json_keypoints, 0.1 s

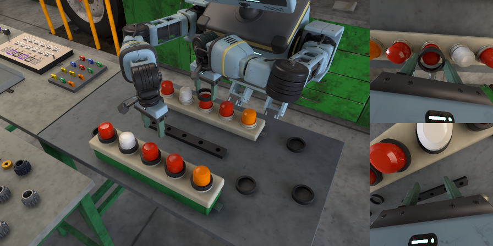R 603 -76 123, 0 0 -100, -14 -99 0, 60. L 335 -48 104, 0 0 -100, -10 -99 0, 63. Base. Camera 1087 436 816, -56 -44 -70, -58 81 -4
{"right": {"points": [603.4, -76.2, 243.1, 608.5, -36.5, 123.2, 597.6, -115.7, 123.1]}, "left": {"points": [334.6, -47.4, 224.2, 330.4, -89.0, 104.3, 338.7, -6.1, 104.2]}, "base": [0.0, 0.0, 0.000]}

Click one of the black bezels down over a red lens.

{"right": {"points": [603.4, -76.2, 242.8, 608.4, -36.5, 122.8, 597.5, -115.7, 122.8]}, "left": {"points": [334.1, -46.6, 199.2, 330.4, -83.1, 79.2, 337.8, -10.2, 79.2]}}
